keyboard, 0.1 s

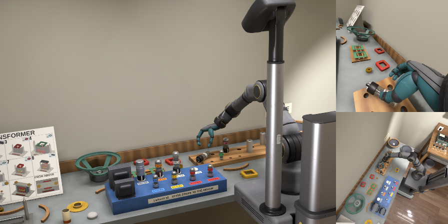R 137 695 1812, -28 88 -38, -79 1 61, 44, tips 13 11 104, 18 67 105, 3 68 105. Base. Camera 793, -2 28 96, 100 5 0

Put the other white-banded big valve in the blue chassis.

> d1 f5 w1 k1 j1 x1
